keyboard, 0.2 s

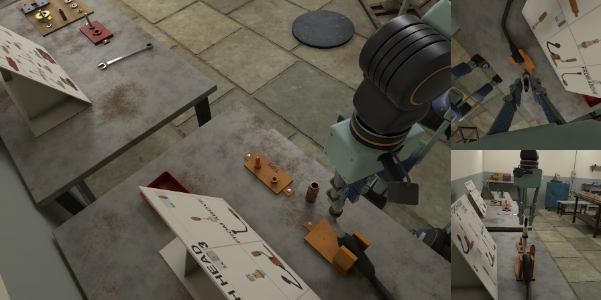R 161 486 234, 2 100 0, -92 2 -38, 21. Camera 699, -7 82 57, 100 8 0

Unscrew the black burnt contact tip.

> a1 e24
